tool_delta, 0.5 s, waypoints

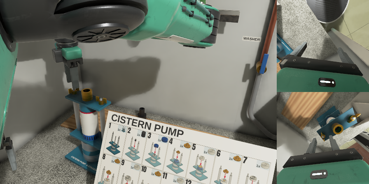R -211 319 687, 0 100 0, 54 0 -84, 45. L -386 460 440, 0 100 0, -93 0 -36, 110. Base. Camera 1402, 0 46 89, 100 0 0

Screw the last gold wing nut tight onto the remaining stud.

R500501530499499458500 L500500500500500500500 B500500500
